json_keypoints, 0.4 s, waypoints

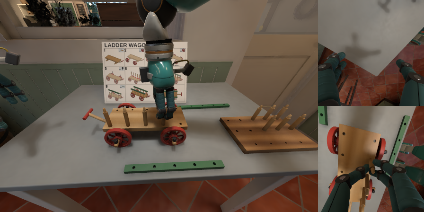R 434 -25 854, -6 -5 -100, -96 -25 7, 0, tips 0 -10 145, 12 12 148, -12 2 144. L 439 379 881, 1 0 -100, -85 -53 0, 118, tips 0 69 145, 12 -67 147, -12 -67 147. Base. Head -3 36. Camera 196 -4 1051, 81 -4 -58, -5 -100 0
{"right": {"points": [441.3, -19.3, 974.0, 443.6, -22.3, 853.7, 424.3, -27.4, 855.1], "thumb": [0.0, -9.7, 145.0], "index": [11.5, 11.7, 147.6], "middle": [-11.5, 2.2, 144.1]}, "left": {"points": [437.8, 379.6, 1001.0, 380.1, 342.3, 880.8, 497.1, 416.2, 881.3], "thumb": [0.0, 68.7, 145.4], "index": [11.5, -66.7, 146.7], "middle": [-11.5, -66.8, 146.6]}, "base": [0.0, 0.0, 0.000], "head": [-0.051, 0.620]}

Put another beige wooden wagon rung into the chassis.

{"right": {"points": [441.3, -19.3, 973.8, 448.7, -21.0, 853.1, 419.2, -28.7, 855.3], "thumb": [0.0, -16.2, 144.7], "index": [11.5, 17.9, 146.8], "middle": [-11.5, 10.3, 144.5]}, "left": {"points": [437.9, 379.6, 1001.3, 380.2, 342.3, 881.0, 497.3, 416.2, 881.6], "thumb": [0.0, 68.3, 145.4], "index": [11.5, -66.5, 146.7], "middle": [-11.5, -66.6, 146.7]}, "head": [-0.053, 0.619]}
